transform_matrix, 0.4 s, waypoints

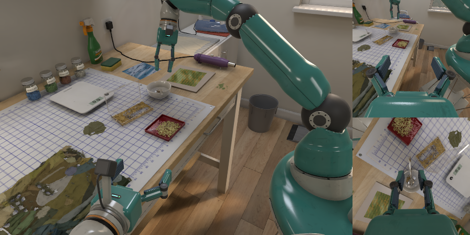R 413 -600 141, 25 38 -89, 97 -12 21, 34. L 531 -131 143, -49 -85 -18, -87 50 0, 96. Camera 523 221 527, -14 -79 -60, -98 21 -4
right matrix: 0.027 0.969 0.245 0.413 0.918 -0.121 0.377 -0.600 0.396 0.215 -0.893 0.141; gripper: 0.034
left matrix: -0.084 -0.867 -0.491 0.531 -0.154 0.498 -0.853 -0.131 0.984 0.004 -0.175 0.143; gripper: 0.096

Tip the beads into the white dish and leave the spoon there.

right matrix: 0.026 0.969 0.245 0.392 0.917 -0.120 0.380 -0.577 0.397 0.215 -0.892 0.171
left matrix: -0.087 -0.865 -0.494 0.531 -0.156 0.502 -0.851 -0.131 0.984 0.003 -0.178 0.143
